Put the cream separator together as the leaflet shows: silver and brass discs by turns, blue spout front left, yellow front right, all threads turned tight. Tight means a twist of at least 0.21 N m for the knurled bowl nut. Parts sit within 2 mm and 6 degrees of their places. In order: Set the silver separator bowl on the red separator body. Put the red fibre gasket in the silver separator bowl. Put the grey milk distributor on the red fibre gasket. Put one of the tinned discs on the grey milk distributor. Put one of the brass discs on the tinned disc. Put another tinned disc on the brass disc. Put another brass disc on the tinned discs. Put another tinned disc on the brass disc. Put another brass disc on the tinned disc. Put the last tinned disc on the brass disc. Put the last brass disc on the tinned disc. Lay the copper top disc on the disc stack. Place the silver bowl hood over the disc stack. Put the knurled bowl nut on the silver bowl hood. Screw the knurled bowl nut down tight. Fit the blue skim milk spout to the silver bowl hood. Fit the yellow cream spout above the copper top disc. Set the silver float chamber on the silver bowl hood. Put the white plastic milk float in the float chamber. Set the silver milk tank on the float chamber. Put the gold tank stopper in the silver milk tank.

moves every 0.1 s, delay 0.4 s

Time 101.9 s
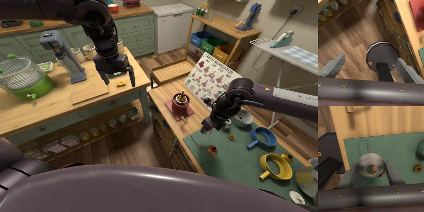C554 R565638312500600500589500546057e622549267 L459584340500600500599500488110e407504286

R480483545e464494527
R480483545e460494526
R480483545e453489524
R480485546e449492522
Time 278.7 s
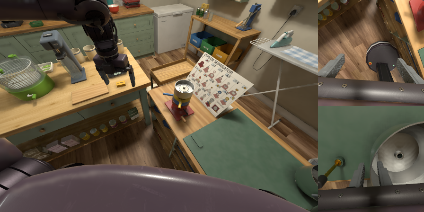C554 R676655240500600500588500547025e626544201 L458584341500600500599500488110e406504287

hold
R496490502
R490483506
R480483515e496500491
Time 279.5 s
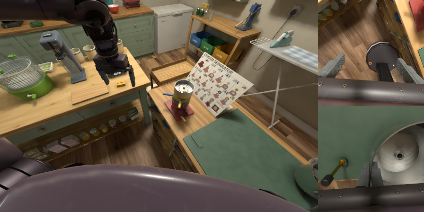C554 R672651242499600499588501547003e625543200 L458584341500600500599500488110e406504287

R457493534
R457493533
R458492533e507510514
R458492532
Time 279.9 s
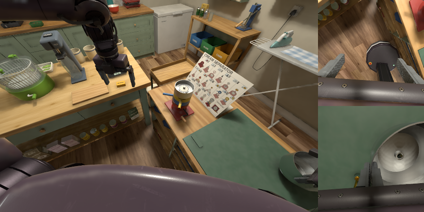C554 R656648256500600499589501546003e624544198 L458584341500600500599500488110e406504287

R457492533
R457493532
R458493533
R457493533
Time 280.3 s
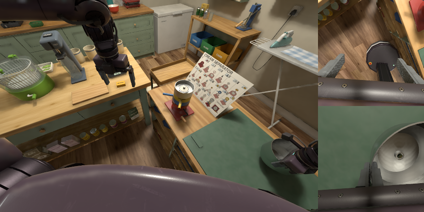C554 R637646271500600499589500546003e627547203 L458584341500600500599500488110e406504287

R457492533
R457492533
R457492532
R459487531
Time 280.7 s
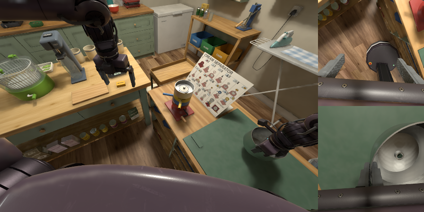C554 R618643285500600499589501546003e631550215 L458584341500600500599500488110e406504287

R461481529e494497547
R464475527e491482544 Le503500502
R468470525e489473540
R469467524e485471539
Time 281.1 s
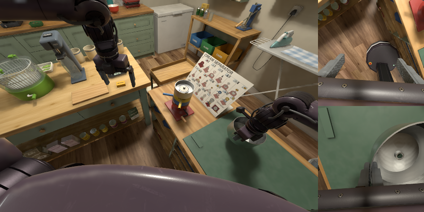C554 R600641300500600499589501546003e632555234 L458584340500600500599500488110e406504286

R467466526e481472540
R465466526e477468538
R465467526e472462535
R466467526e468460531
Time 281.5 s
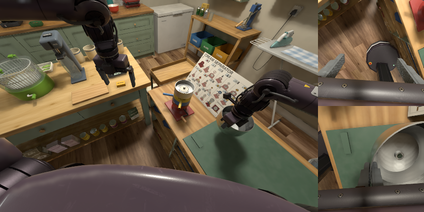C554 R585630312499600499589501546003e629550253 L459584340500600500599500488110e407504286

R465466527502499499500e464458527
R465466526e459458523
R466466526e455460519
R466467526e454467517
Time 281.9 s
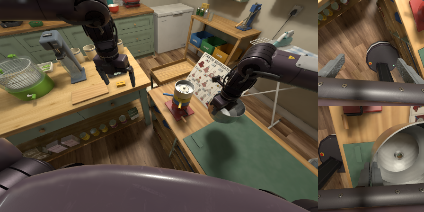C554 R570616324499600499589501546003e619535268 L459584340500600500599500488110e407504286

R466469526e453473516
R465480527501500499500e453485520
R462490530e452498525
R460497532e449506525
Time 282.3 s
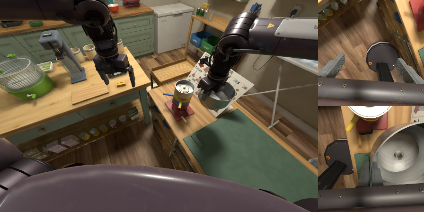C554 R555601336500600500588501547003e603517278 L459584340500600500599500488110e407504286

R460499532e445509523
R466499526e450511518
R474499519e459511512
R486499510e474508507
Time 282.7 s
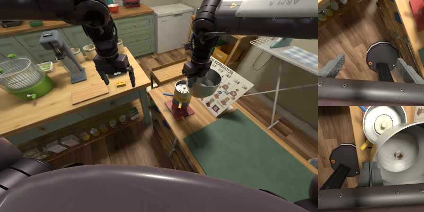C554 R538594350500600499588501547003e583510286 L459584340500600500599500488110e407504286

Re488504503
hold
R503499498
hold
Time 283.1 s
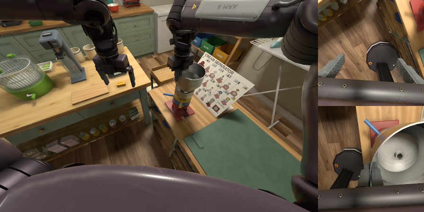C554 R524595360500600499588500547003e563514293 L459584340500600500599500488110e408504285

hold
R501498498
R503499498
hold
